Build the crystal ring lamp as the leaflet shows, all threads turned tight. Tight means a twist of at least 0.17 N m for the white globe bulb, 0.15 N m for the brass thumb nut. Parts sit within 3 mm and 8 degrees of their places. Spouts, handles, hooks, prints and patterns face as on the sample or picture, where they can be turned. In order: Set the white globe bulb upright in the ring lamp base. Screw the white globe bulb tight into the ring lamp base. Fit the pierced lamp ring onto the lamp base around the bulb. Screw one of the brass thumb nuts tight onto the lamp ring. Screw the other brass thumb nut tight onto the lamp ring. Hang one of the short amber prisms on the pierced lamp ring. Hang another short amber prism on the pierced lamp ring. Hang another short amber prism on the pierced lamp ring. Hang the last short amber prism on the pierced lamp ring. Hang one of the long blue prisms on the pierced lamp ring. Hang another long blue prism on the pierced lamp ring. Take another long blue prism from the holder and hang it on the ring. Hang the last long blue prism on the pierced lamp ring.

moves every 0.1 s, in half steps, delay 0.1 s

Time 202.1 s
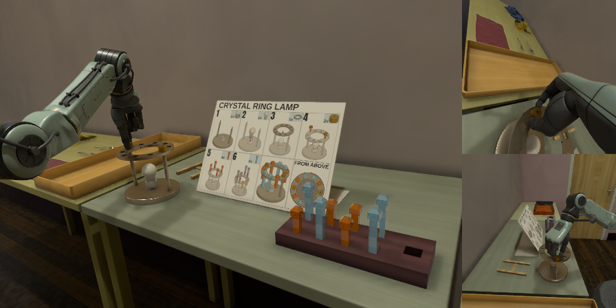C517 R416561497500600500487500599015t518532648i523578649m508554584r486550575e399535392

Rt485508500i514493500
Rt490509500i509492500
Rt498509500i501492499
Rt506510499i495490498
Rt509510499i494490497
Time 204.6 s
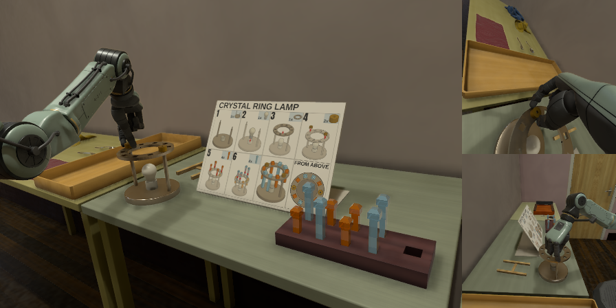C517 R416561497500600500487500599000t505543648i536567649m508554584r486550575e399535392

R500500500
Rt509505500i495494498
Rt510506498i495495497
Rt511506498i494495497
Rt512507498i494494497
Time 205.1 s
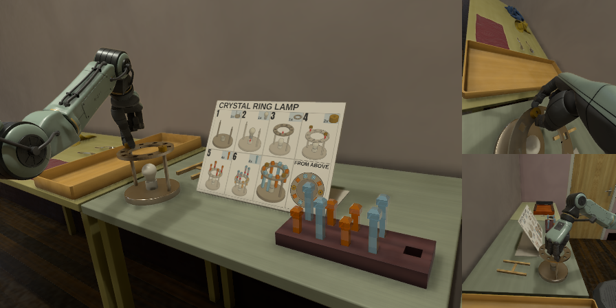C517 R416560497500600500487500599003t509540649i531570650m508554584r486550575e399535392

Rt511508497i494493497
Rt511509497i495492497
Ri496491497
Rt504500500i497501500
Rt502497500i499503500
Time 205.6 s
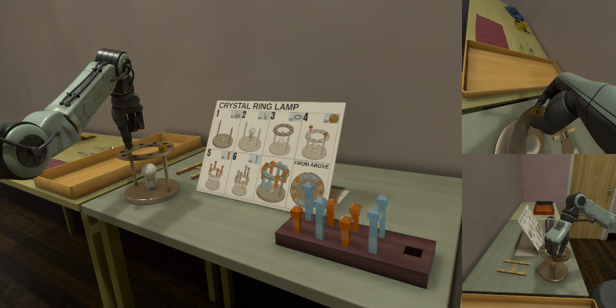C517 R417561497500600500487500599009t519535649i522574650m508554584r486550575e399535392

Rt501496500i500505500
Rt498497499i503503499
Rt491500499i509500500
Rt486505499i514495500
Rt485508500i513492500
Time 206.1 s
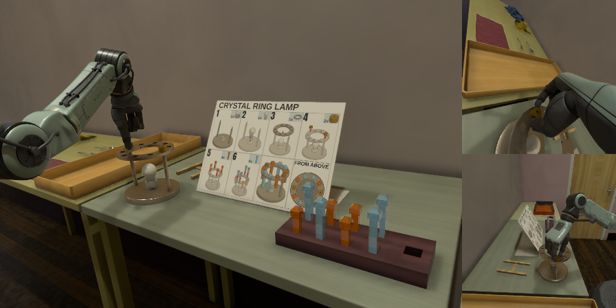C517 R416561497500600500487500599015t516532648i525578649m508554584r486550575e399535392

Rt492509500i507492499
Rt501510500i500492499
Rt507511499i495490498
Rt508510499i494490498
Rt508506500i495494498
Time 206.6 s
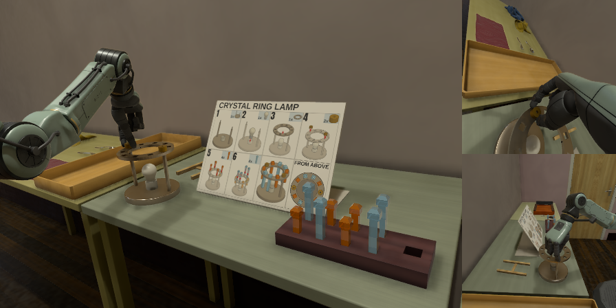C517 R416561497500600500487500599000t505543648i536567649m508554584r486550575e399535392

Rt509505500
Rt510505499i495495497
Rt511505498i494495497
Rt512506498i494494497
Rt512507497i494493497
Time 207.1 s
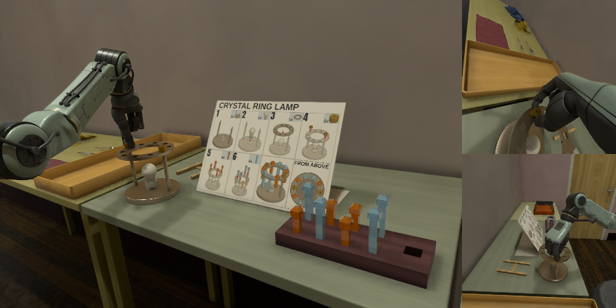C517 R416561497500600500487500599004t510539649i530571650m508554584r486550575e399535392

Rt511508497i494492497
Rt511510497i495492497
Ri497491497
Rt503499500i498502500
Rt501496500i500505500
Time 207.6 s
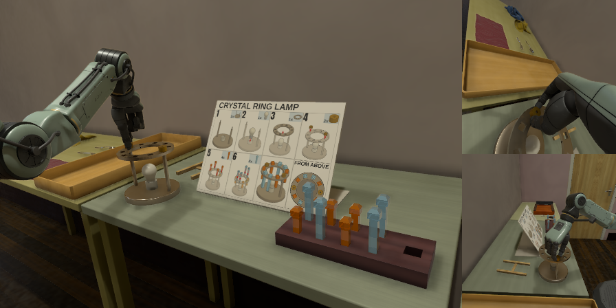C517 R417561497500600500487500599009t520536649i521574650m508554584r486550575e399535392

Rt499496500i502504500
Rt493498500i506502500
Rt487503500i512497500
Rt484507500i514493500
Rt489509499i510492499
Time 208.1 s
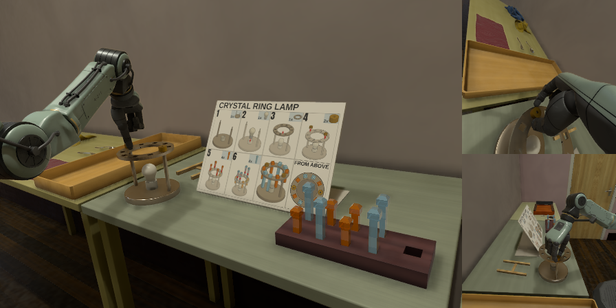C517 R416561497500600500487500599013t510533649i531576650m508554584r486550575e399535392

Rt497509499i503492499
Rt505510499i497491498
Rt509510499i494490498
Rt509506500i495493498
Rt509505500i495494498
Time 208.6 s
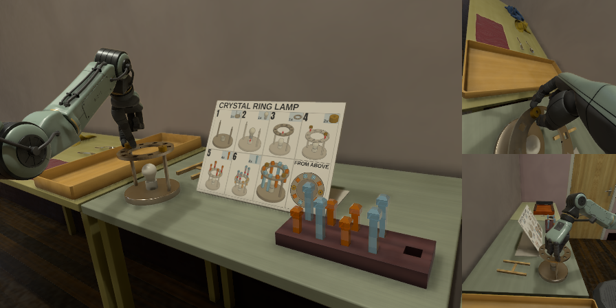C517 R416561497500600500487500599000t505543648i535567649m508554584r486550575e399535392

Rt509505499i495494497
Rt510505498i494494497
Rt511506498i494494497
Rt512507498i494493497
Rt511508497i494493497
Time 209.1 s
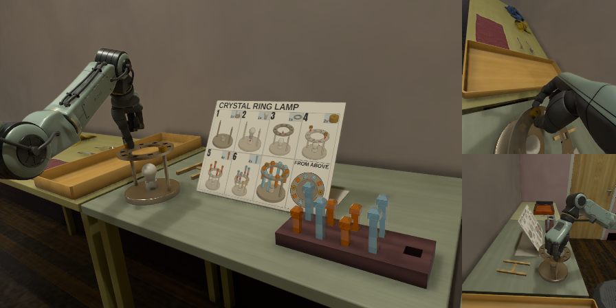C517 R416561497500600500487500599005t510538648i530571650m508554584r486550575e399535392

Rt510509497i495492497
Rt508510497i496491497
Rt503500500i497501500
Rt501497500i499504500
Rt500496500i500505500
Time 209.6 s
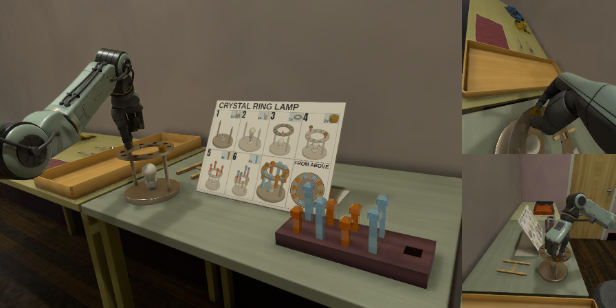C517 R416561497500600500487500599009t519535649i521574650m508554584r486550575e399535392

Rt496497500i504503500
Rt490501500i510499500
Rt485506500i514495500
Rt486509500i513492500
Rt494509499i507492499
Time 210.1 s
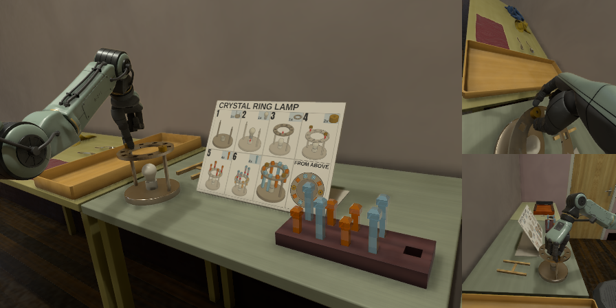C517 R416561497500600500487500599010t507535649i534575650m508554584r486550575e399535392

Rt502509499i499491498
Rt508510499i494490498
Rt509506500i494492498
Rt509505499i495494498
Rt509505499
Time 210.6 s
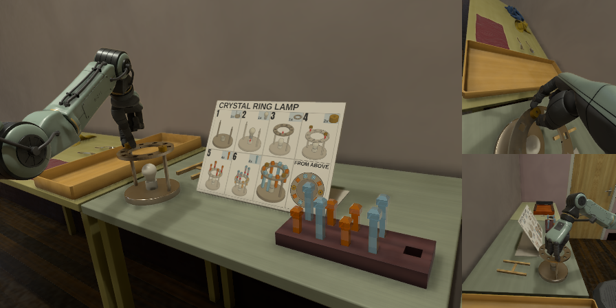C517 R416560497500600500487500599000t505543648i535567650m508554584r486550575e399535392

Rt509506498i495494497
Rt510506498i494494497
Rt511507498i494494497
Rt511508498i494493497
Rt511509497i495492497
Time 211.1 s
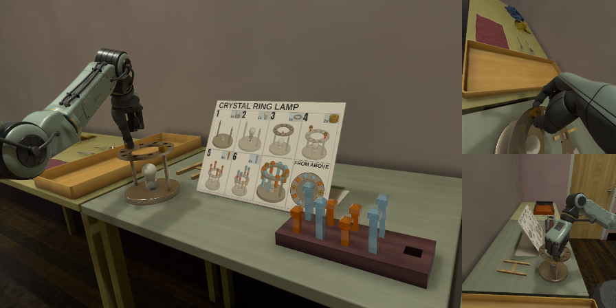C517 R416561497500600500487500599006t512538648i528572650m508554584r486550575e399535392

Rt510510497i495492497
Rt505500499i496501499
Rt503498500i498503500
Rt501496500i500505500
Rt498497500i502503500
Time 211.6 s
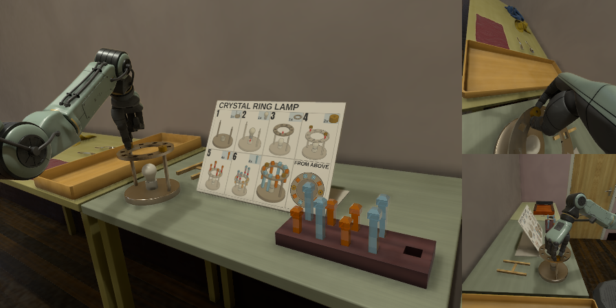C517 R416561497500600500487500599012t520534648i521576650m508554584r486550575e399535392

R500500500t492499500i507501500
Rt487504500i513496500
Rt485508500i514493500
Rt490509500i509492500
Rt499509499i502492499
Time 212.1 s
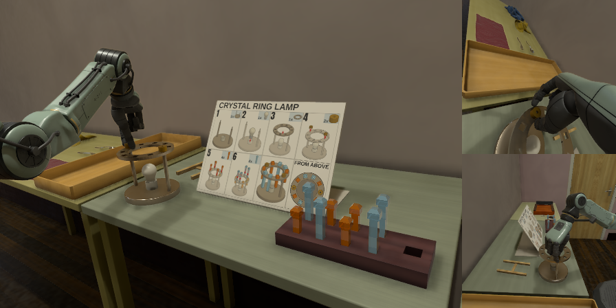C517 R416561497500600500487500599008t505537649i536573650m508554584r486550575e399535392

Rt506510499i496490498
Rt509510498i494490497
Rt509506500i495493498
Rt509505500i495494498
Rt509505499i495494497
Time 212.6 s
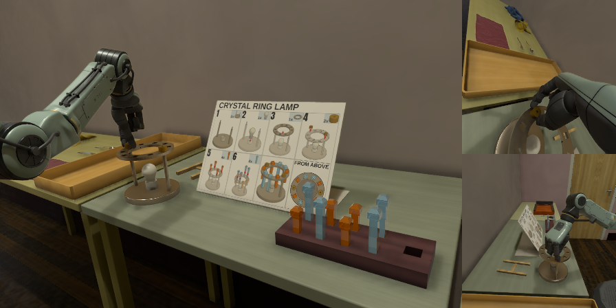C517 R416561497500600500487500599000t506542648i535568650m508554584r486550575e399535392

Rt510505498i494494497
Rt511506498i494494497
Rt512507498i494494497
Rt511508497i494493497
Rt511509497i495492497
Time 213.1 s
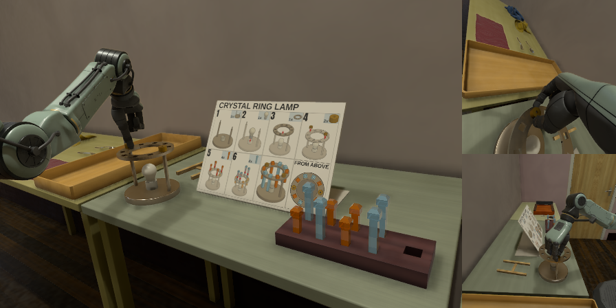C517 R416561497500600500487500599006t512538649i528572650m508554584r486550575e399535392

hold
Rt504499500i497502500
Rt503496500i499505500
Rt501496500i500505500
Rt495498500i505502500
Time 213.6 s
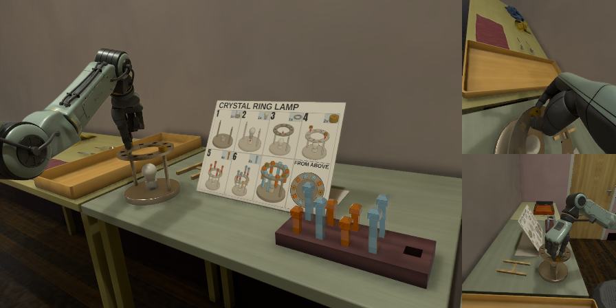C517 R416561497500600500487500599012t519534649i521576650m508554584r486550575e399535392

Rt488502500i511498500
Rt485507500i515494500
Rt487509500i512492500
Rt495509499i504492499
Rt504510499i497491498
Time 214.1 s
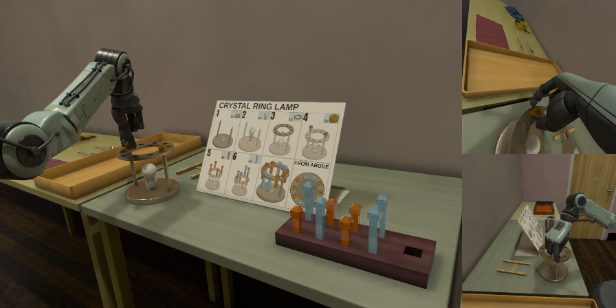C517 R416561497500600500487500599007t504537649i537573650m508554584r486550575e399535392

Rt509510498i494489497
Rt509506500i495493498
Rt509505500
Ri495494498
Rt510505498i495494497
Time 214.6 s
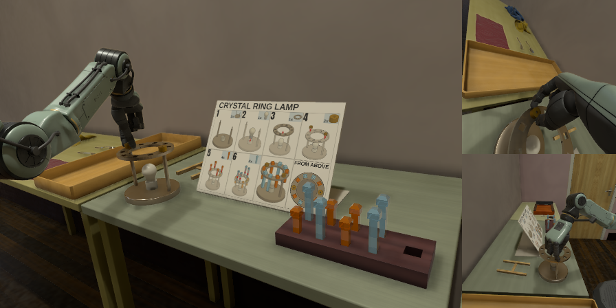C517 R416561497500600500487500599000t507542649i534568650m508554584r486550575e399535392

Rt511505498i494495497
Rt512506498i494494497
Rt512507498i494493497
Rt511509497i494492497
Rt511510497
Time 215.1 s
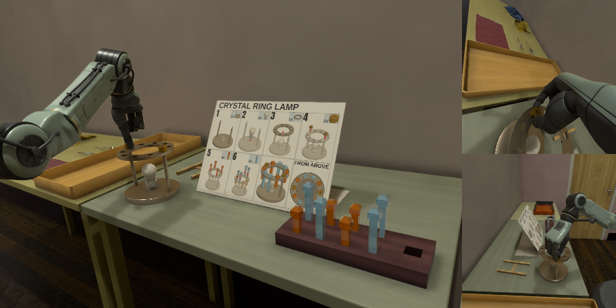C517 R416561497500600500487500599007t512537648i527572650m508554584r486550575e399535392

Rt505500500i496501500
Rt503497500i499503500
Rt502496500i500505500
Rt498497499i503503499
Rt491500500i508500500
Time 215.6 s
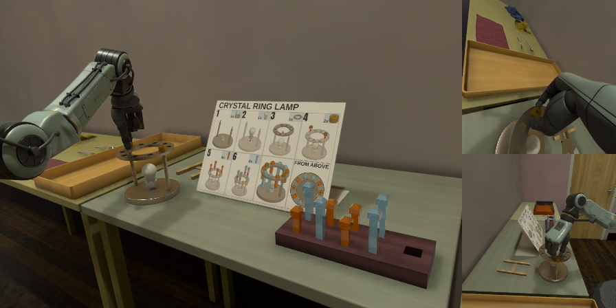C517 R416561497500600500487500599014t520533649i522577650m508554584r486550575e399535392

Rt485505500i513496500
Rt486508500i514492500
Rt492509500i508492500
Rt501509499i500491499
Rt507510499i495490498
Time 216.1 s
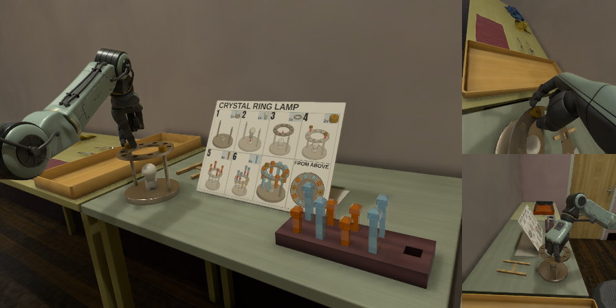C517 R416561497500600500487500599005t503539648i538571650m508554584r486550575e399535392

Rt509510499i494490497
Rt508506500i495494498
Rt509505499
Rt510505499i495495498
Rt510505498i494495497
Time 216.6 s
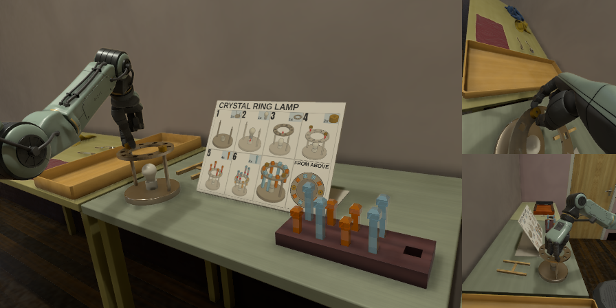C517 R416561497500600500487500599000t507541648i534568650m508554584r486550575e399535392

Rt511506498i493494497
Rt512507497i494493496
Rt511508497i494492497
Rt511510497i495492497
hold
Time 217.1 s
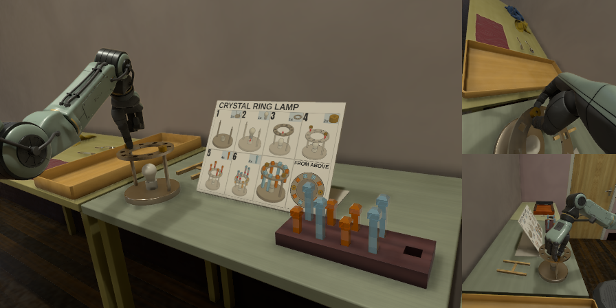C517 R416561497500600500487500599008t514536648i525573650m508554584r486550575e399535392

Rt503499500i498502500
Rt502496500i500505500
Rt500496500i502505500
Rt494499500i507502500
Rt487503500i512497500
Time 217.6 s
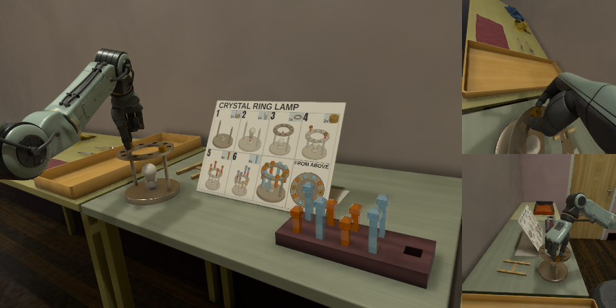C517 R416561497500600500487500599015t519532648i522578650m508554584r486550575e399535392

Rt484507500i514493500
Rt489509499i510492499
Rt497509499i503492499
Rt505510499i497490498
Rt508510499i494489498
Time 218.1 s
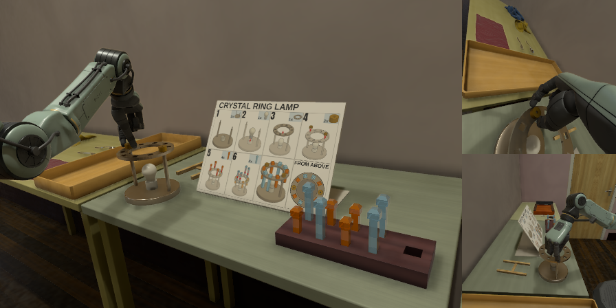C517 R416561497500600500487500599002t503541648i538570649m508554584r486550575e399535392

Rt509506500i495493498
Rt509505500i495494498
Rt510505499i495495497
Rt510505498i494495497
Rt512506498i494494497
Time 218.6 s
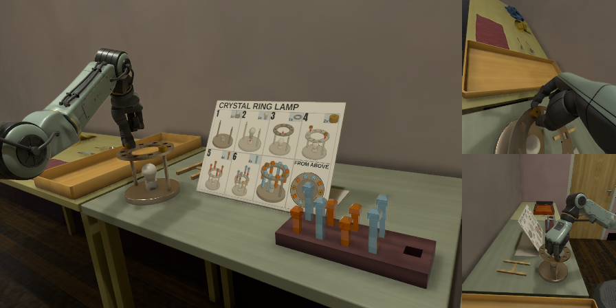C517 R416561497500600500487500599002t507541648i533569650m508554584r486550575e399535392

Rt512507498i493493497
Rt512508498i494493497
Rt511509497i495492497
Ri497491497
Rt503499500i497501500
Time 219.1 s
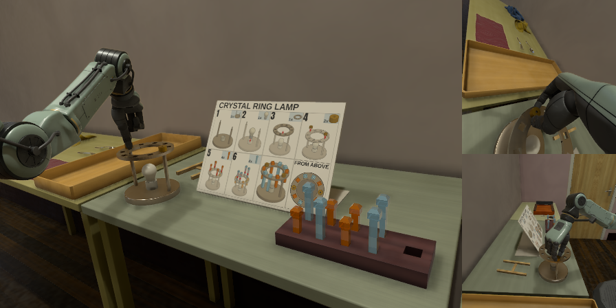C517 R416561497500600500487500599009t518536649i523574650m508554584r486550575e399535392

Rt501497500i499504500
Rt501496500i500505500
Rt497498500i504503500
Rt490501500i510499500
Rt485506500i514494500
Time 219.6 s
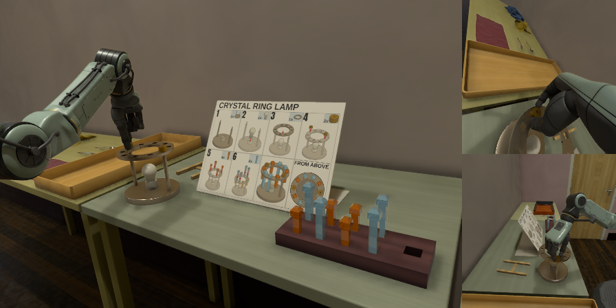C517 R416561497500600500487500599015t518532649i524578650m508554584r486550575e399535392

Rt486508499i513492499
Rt493508499i506492499
Rt502509499i499491498
Rt507510499i494490498
Rt509507500
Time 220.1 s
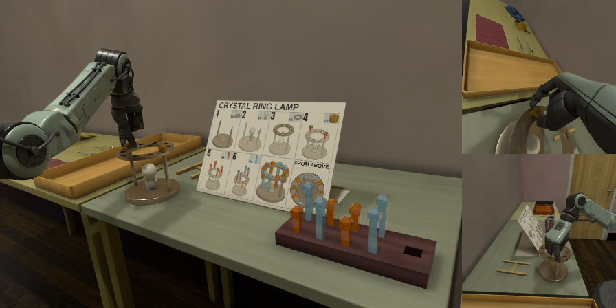C517 R416561497500600500487500599000t504542648i537568649m508554584r486550575e399535392

Rt509506500i495494498
Rt509505500i495494498
Rt510505499i495494498
Rt511506498i494494497
Rt511507498i493494497
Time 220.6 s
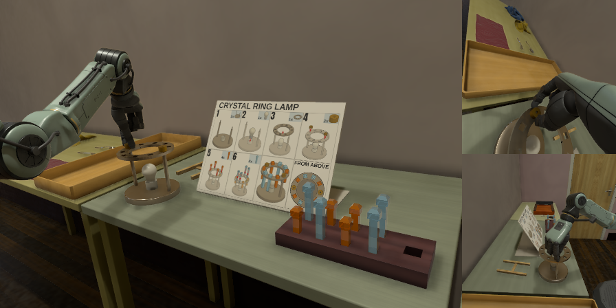C517 R416560497500600500487500599002t508540649i533569650m508554584r486550575e399535392

Rt511507497i493493496
Rt511509497i494492497
Rt511509497
Rt508499500i497501500
Rt506497500i498503500
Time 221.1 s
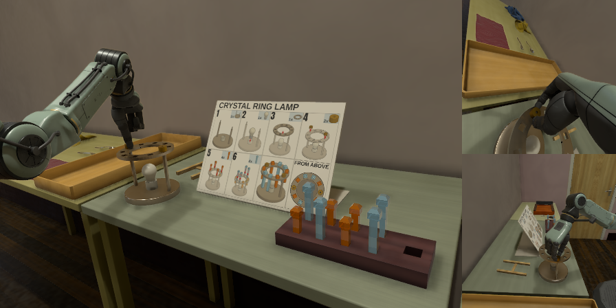C517 R416561497500600500487500599008t514536648i523573650m508554584r486550575e399535392

Rt505495500i499505500
Rt500497500i502504500
Rt493500500i508501500
Rt487504500i513496500
Rt485508500i514492500
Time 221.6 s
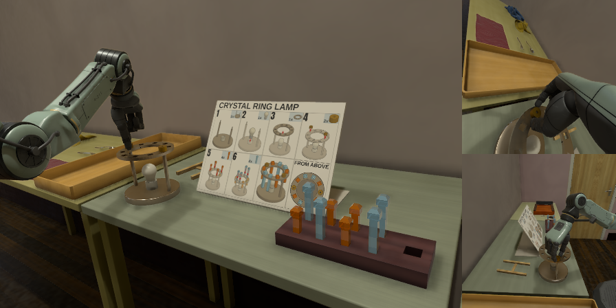C517 R416561497500600500487500599014t515532648i527578650m508554584r486550575e399535392

Rt490509500i509492500
Rt498509500i501492499
Rt506510499i495490497
Rt509510499i494490497
Rt509506499i495493498
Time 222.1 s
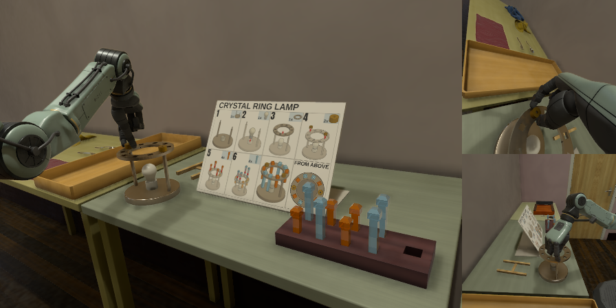C517 R416561497500600500487500599000t505543648i536567649m508554584r486550575e399535392

Rt509505499i496494498
R500500500t510504499i495494497
Rt511505499i494495497
Rt512505498i493495497
Rt513506498i493494497
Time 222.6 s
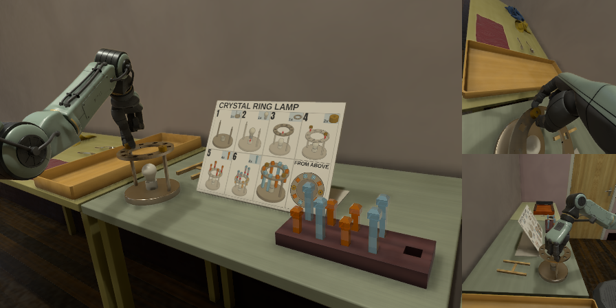C517 R416561497500600500487500599002t507541648i531570650m508554584r486550575e399535392

Rt515506498i494493497
Rt514507498i495493497
Rt514508498
Rt511506499i498494498
Rt508499500i499500500
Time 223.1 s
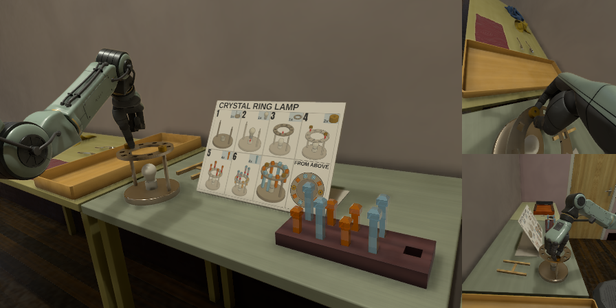C517 R417561497500600500487500599005t512539647i522572649m508554584r486550575e400535392

Rt506493501i499506501
Rt506493501i500507501
Ri500505500
hold
hold
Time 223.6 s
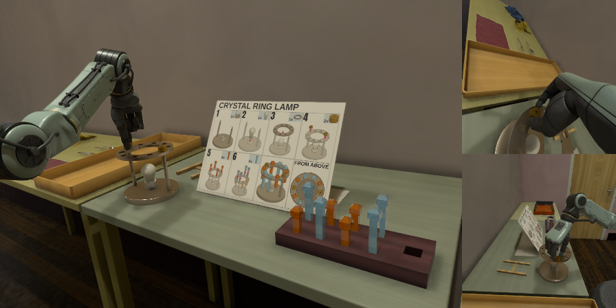C517 R416561497500600500487500599015t520532648i521578650m508554584r486550575e399535392

hold
Rm500499502r500500501
Rt500501501i499501501m500499505r501499504
Rr501498505
Rt499500500i499502500
R497498497
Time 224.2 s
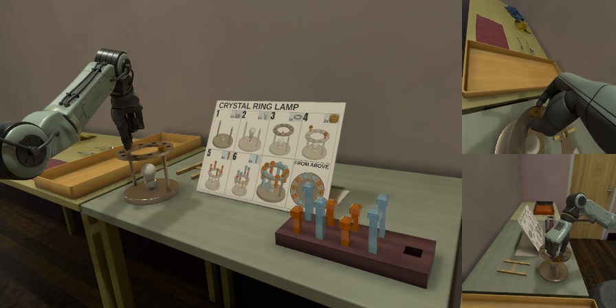C517 R416561497500600500487500599015t520532649i521580650m508553588r486549578e399535392

R496498496501500499500t499504500i500497500
Rt500507500i501493500
Rt500510500i501490500
Rt501507498i501495498r500500499
Rt502520493i503483493m500500497r500500497
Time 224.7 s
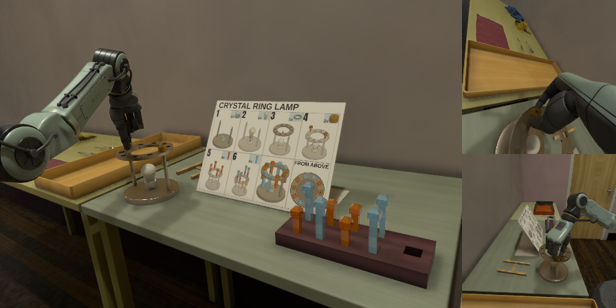C517 R416560496500600500487500599010t519535649i521576650m508553589r487548580e399536391

Rt504534486i506469486m500500496r500500496
Rt505539483i507464483r500500496
Rm500500496r500500496
Rt505535485i506468486m500500496r500500497
Rt506538483i507465484m500500496r500500497
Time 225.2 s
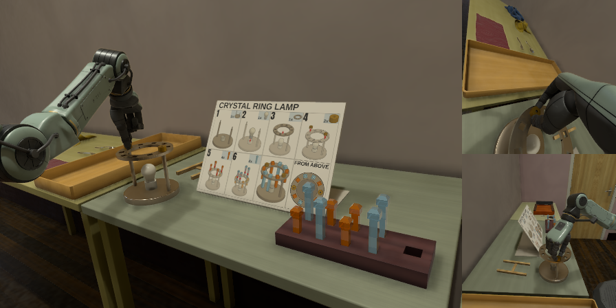C517 R416561496500600500487500599006t519538648i521574649m508553585r487548575e399536391

R497498500500504500500m500500496r500501497
R497498500500518500500i507464483m500500496r500501497
R499498501500530500500r500501497
R499498501500534500500m500500497r500501497
R499498501500536500500
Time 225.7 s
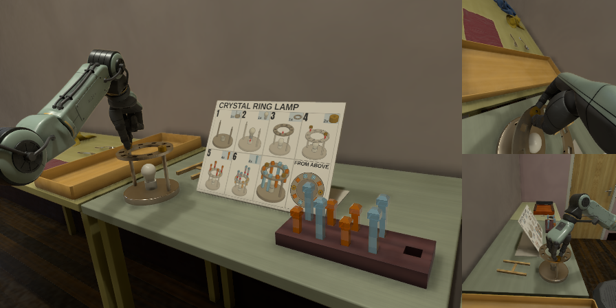C517 R416561496500600500499500600006t516538648i521574649m508553579r487549570e397537390

R500498500500536500500t510538483m500501498r499502498
R500498500501536499500
R503498500501536499500
R503498500500534500500t513539483i506466484
R503498500499534499500
